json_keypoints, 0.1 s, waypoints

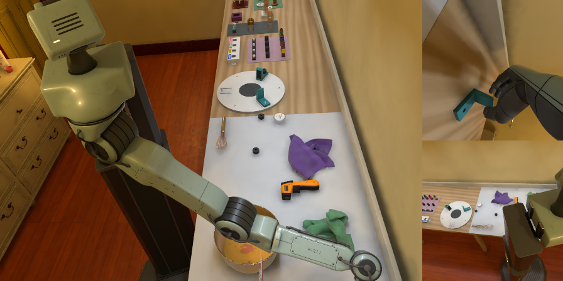R 669 431 49, 36 -73 -58, 86 50 -10, 38, tips 19 28 148, 27 85 150, 5 85 150, -16 85 146. Base. Camera 786 167 1074, -71 9 -70, 26 96 -14
{"arm": {"points": [625.7, 518.9, 118.0, 644.3, 416.3, 52.0, 693.9, 445.3, 46.0], "thumb": [19.0, 28.1, 148.3], "index": [26.8, 84.9, 149.9], "middle": [4.9, 85.0, 150.0], "ring": [-16.1, 85.4, 145.6]}, "base": [0.0, 0.0, 0.000]}

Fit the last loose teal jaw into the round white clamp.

{"arm": {"points": [626.1, 517.8, 101.3, 644.6, 415.5, 34.7, 694.2, 444.8, 28.7], "thumb": [19.1, 27.9, 148.3], "ring": [-16.1, 85.0, 145.5]}, "base": [0.1, 0.0, 0.000]}
